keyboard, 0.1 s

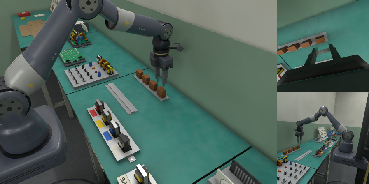R 79 505 814, 0 100 0, 50 0 -87, 44. Base. Camera 618, -3 58 82, 100 5 0

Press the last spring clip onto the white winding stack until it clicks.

> a9 r2 s20 x10
